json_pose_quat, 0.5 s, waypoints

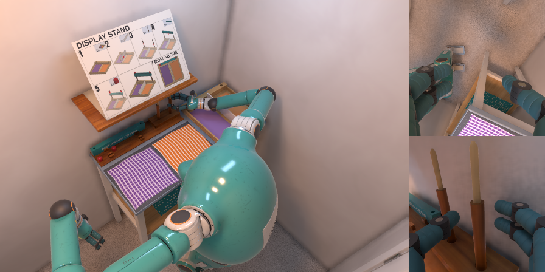R 471 -459 117, 93 35 -6, 35 -94 -1, 41, tips 0 -30 146, 12 29 146, -12 29 146. L 362 343 148, -14 -6 -99, 99 -1 -14, 60, tips 0 39 146, 12 -38 146, -12 -38 146. Base. Camera -100 565 1270, 21 -60 -77, -90 -42 8
{"right": {"position": [0.471, -0.459, 0.117], "rotation": [0.126, -0.715, -0.128, -0.675], "gripper": 0.041, "thumb": [0.000, -0.030, 0.146], "index": [0.012, 0.029, 0.146], "middle": [-0.012, 0.029, 0.146]}, "left": {"position": [0.362, 0.343, 0.148], "rotation": [0.029, -0.708, -0.702, 0.069], "gripper": 0.060, "thumb": [0.000, 0.039, 0.146], "index": [0.012, -0.038, 0.146], "middle": [-0.012, -0.038, 0.146]}, "base": [0.000, 0.000, 0.000]}

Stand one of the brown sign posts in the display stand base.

{"right": {"position": [0.472, -0.459, 0.116], "rotation": [0.126, -0.716, -0.128, -0.675], "gripper": 0.030, "thumb": [0.000, -0.023, 0.146], "index": [0.012, 0.024, 0.146], "middle": [-0.012, 0.023, 0.146]}, "left": {"position": [0.362, 0.342, 0.148], "gripper": 0.061}}
